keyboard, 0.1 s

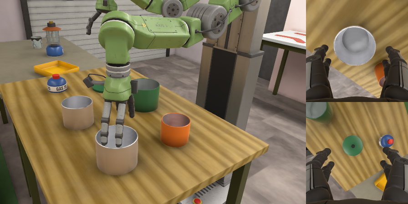R -206 235 1151, -9 97 -23, -99 -11 -9, 119, tips 18 -68 147, 18 67 147, -18 67 147, -18 -67 147. L -76 369 601, 0 100 0, 15 0 99, 126, tips 18 74 147, 18 -74 147, -18 -74 147, -18 74 147. Camera 490, 2 44 90, 100 -4 0

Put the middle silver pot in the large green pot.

R> x1 L> a2 f8 s2 x2 thumb 0 -4 0 index 0 5 0 middle 0 5 0 ring 0 -5 0
